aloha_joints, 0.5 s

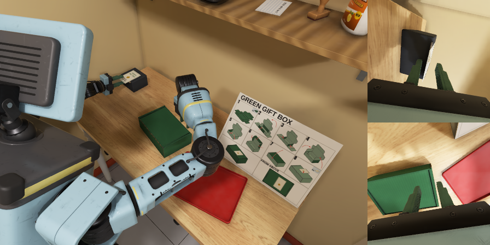R joints 114 34 -79 78 85 -98 70, 604 -224 154, 0 1 -100, -45 -89 -1, 36. L joints 84 35 -62 57 8 1 145, 801 297 81, 94 -30 -17, 16 -7 98, 31. Torso joints 386. Base. Camera -37 -542 902, 61 31 -72, 46 -89 0
[1.458, 0.615, -1.083, 0.996, 0.135, 0.009, 2.526, 0.28, 1.996, 0.589, -1.375, 1.357, 1.480, -1.703, 1.224, 0.33, 0.386, 0.000, 0.000, 0.000]

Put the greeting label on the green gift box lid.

[1.457, 0.619, -1.084, 1.000, 0.136, 0.008, 2.526, 0.00, 1.996, 0.588, -1.375, 1.356, 1.480, -1.703, 1.224, 0.33, 0.386, 0.000, 0.000, 0.000]
